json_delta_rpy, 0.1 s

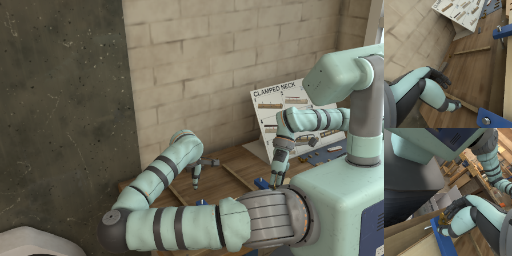R 314 -33 120, 0 0 -100, -49 87 0, 25, tips 12 20 105, 18 58 105, 3 58 105. L 459 171 130, -1 0 -100, -84 55 1, 40, tips 13 -13 105, 17 -65 105, 3 -65 105. Base. Camera -347 608 775, 79 -42 -45, -49 -87 -4

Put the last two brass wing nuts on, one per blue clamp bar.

{"right": {"position": {"x": 8.0, "y": -10.0, "z": 5.4}, "rotation": {"roll": 0.0, "pitch": 0.1, "yaw": -5.5}, "grip": 0.47}, "left": {"position": {"x": 19.0, "y": -17.9, "z": -6.7}, "rotation": {"roll": -0.1, "pitch": -0.1, "yaw": 2.0}}}
